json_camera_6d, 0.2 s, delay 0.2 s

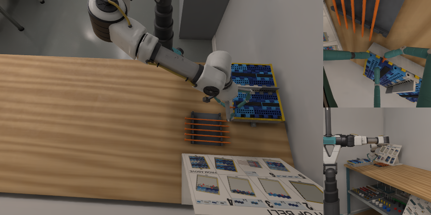R 330 22 673, 51 53 67, 27 -84 46, 40, tips 0 -26 167, 23 13 167, -23 13 167. Base. Camera 682, 0 -34 -94
{"arm": {"position": [0.330, 0.022, 0.673], "rotation": [-0.814, 0.056, 0.578, 0.270, -0.844, 0.463], "gripper": 0.040, "thumb": [0.000, -0.026, 0.167], "index": [0.023, 0.013, 0.167], "middle": [-0.023, 0.013, 0.167]}, "base": [0.000, 0.000, 0.000]}

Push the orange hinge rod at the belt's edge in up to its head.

{"arm": {"position": [0.351, 0.023, 0.673], "rotation": [-0.813, 0.057, 0.579, 0.271, -0.843, 0.464], "gripper": 0.039, "thumb": [0.000, -0.026, 0.167], "index": [0.023, 0.013, 0.167], "middle": [-0.023, 0.013, 0.167]}, "base": [0.000, 0.000, 0.000]}
